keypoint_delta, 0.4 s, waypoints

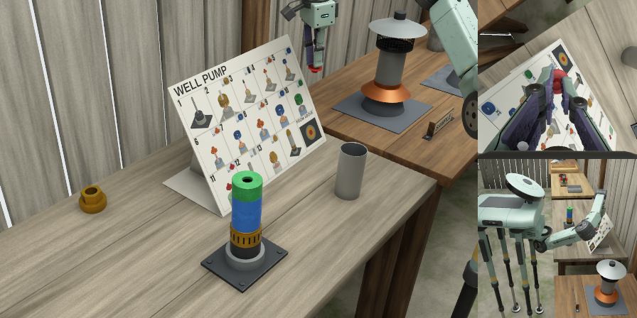R 194 497 1183, 9 100 3, 30 0 -95, 9. Base. Camera 740, 1 56 83, 100 -2 0

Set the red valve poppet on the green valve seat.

R461497395488499495499499522 B500500500
